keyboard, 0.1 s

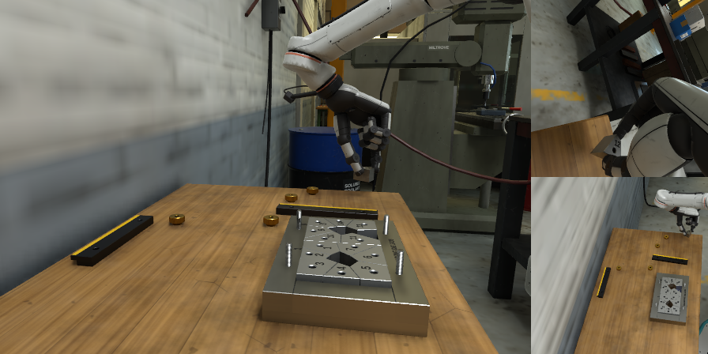R 241 169 953, 19 94 -28, 87 -3 49, 15, tips 22 40 177, 22 90 179, 10 63 89, -14 60 80, -31 60 72. Base. Camera 243, 0 20 98, 100 -1 0

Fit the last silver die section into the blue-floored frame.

> a5 r12 s17 q6 x15
